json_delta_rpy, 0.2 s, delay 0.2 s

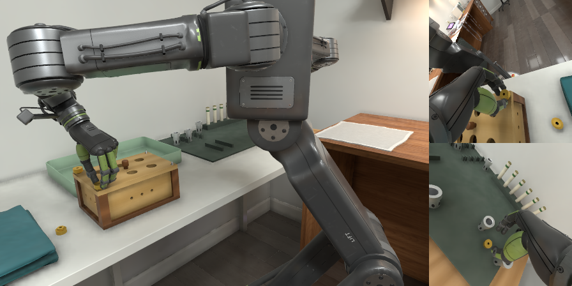R 49 -734 840, 0 0 -100, 98 -20 0, 35, tips 15 22 124, 24 72 125, 6 72 125, -10 40 66, -21 40 59. L 399 171 885, -1 0 -100, 98 -22 -1, 15, tips 14 -33 124, 24 -66 126, 6 -60 124, -10 -43 56, -22 -42 51. Base. Camera -26 768 1192, 22 -92 -31, -97 -22 -3

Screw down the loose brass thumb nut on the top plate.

{"left": {"position": {"x": -0.3, "y": 0.9, "z": 0.9}, "rotation": {"roll": -0.1, "pitch": -0.3, "yaw": 12.8}, "grip": 0.19, "thumb": {"thumb_x": -1.0, "thumb_y": 9.0, "thumb_z": 1.6}, "index": {"index_x": 1.1, "index_y": -8.1, "index_z": 1.1}, "middle": {"middle_x": 0.0, "middle_y": -4.6, "middle_z": 1.1}}}
